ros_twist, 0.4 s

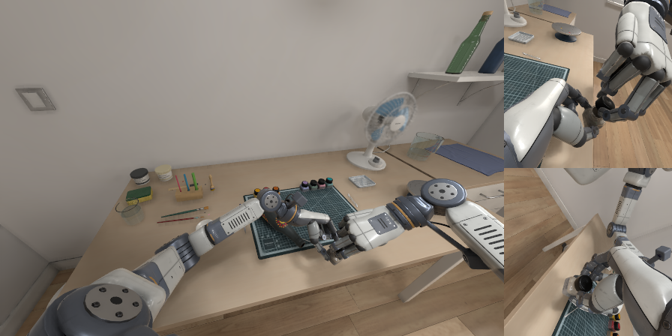R 440 -17 139, 9 34 -94, -80 58 13, 25, tips 16 27 124, 25 68 125, 6 66 126, -10 43 56, -22 42 51. L 446 2 101, -33 -70 -63, -91 42 1, 17, tips 13 -24 124, 15 -67 126, 6 -45 63, -11 -43 55, -22 -42 50. Camera 114 48 542, 70 45 -56, 54 -84 0

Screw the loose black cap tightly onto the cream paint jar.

right_twist: {linear: {x: 0.001, y: 0.011, z: -0.011}, angular: {x: 0.01, y: 0.00, z: 0.00}}
right_gripper: {position: 0.010}
right_thumb: {thumb_x: 0.000, thumb_y: 0.000, thumb_z: 0.000}
right_index: {index_x: 0.000, index_y: 0.000, index_z: 0.000}
right_middle: {middle_x: 0.000, middle_y: 0.000, middle_z: 0.000}
right_ring: {ring_x: 0.000, ring_y: 0.000, ring_z: 0.000}
right_little: {little_x: 0.000, little_y: 0.000, little_z: 0.000}
left_twist: {linear: {x: 0.000, y: 0.000, z: 0.000}, angular: {x: 0.00, y: 0.00, z: 0.00}}
left_gripper: {position: 0.002}
left_thumb: {thumb_x: 0.000, thumb_y: 0.000, thumb_z: 0.000}
left_index: {index_x: 0.000, index_y: 0.000, index_z: 0.000}
left_middle: {middle_x: 0.000, middle_y: 0.000, middle_z: 0.000}
left_ring: {ring_x: 0.000, ring_y: 0.000, ring_z: 0.000}
left_little: {little_x: 0.000, little_y: 0.000, little_z: 0.000}
